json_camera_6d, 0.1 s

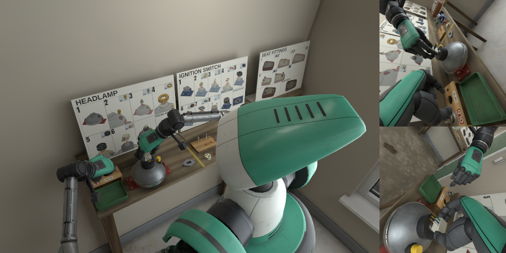R -179 123 1045, -24 54 80, -84 31 -46, 23, tips 15 27 124, 24 66 125, 7 66 125, -11 43 56, -22 42 51. L -331 193 957, -32 48 82, -72 44 -54, 18, tips 15 -24 124, 15 -70 126, 7 -43 74, -10 -40 66, -22 -39 59. Base. Camera 901, 5 -77 -63
{"right": {"position": [-0.179, 0.123, 1.045], "rotation": [0.495, 0.781, -0.380, -0.835, 0.307, -0.456], "gripper": 0.023, "thumb": [0.015, 0.027, 0.124], "index": [0.024, 0.066, 0.125], "middle": [0.007, 0.066, 0.125], "ring": [-0.011, 0.043, 0.056], "little": [-0.022, 0.042, 0.051]}, "left": {"position": [-0.331, 0.193, 0.957], "rotation": [0.619, 0.760, -0.201, -0.718, 0.443, -0.537], "gripper": 0.018, "thumb": [0.015, -0.024, 0.124], "index": [0.015, -0.070, 0.126], "middle": [0.007, -0.043, 0.074], "ring": [-0.010, -0.040, 0.066], "little": [-0.022, -0.039, 0.059]}, "base": [0.000, 0.000, 0.000]}

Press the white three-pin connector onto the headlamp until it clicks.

{"right": {"position": [-0.179, 0.129, 1.050], "rotation": [0.495, 0.781, -0.380, -0.835, 0.308, -0.456], "gripper": 0.008, "thumb": [0.017, 0.049, 0.117], "index": [0.022, 0.054, 0.121], "middle": [0.006, 0.056, 0.121], "ring": [-0.011, 0.043, 0.056], "little": [-0.022, 0.042, 0.051]}, "left": {"position": [-0.331, 0.193, 0.957], "rotation": [0.619, 0.760, -0.201, -0.718, 0.443, -0.537], "gripper": 0.018, "thumb": [0.015, -0.023, 0.124], "index": [0.015, -0.070, 0.125], "middle": [0.007, -0.043, 0.073], "ring": [-0.010, -0.040, 0.066], "little": [-0.022, -0.040, 0.059]}, "base": [0.000, 0.000, 0.000]}
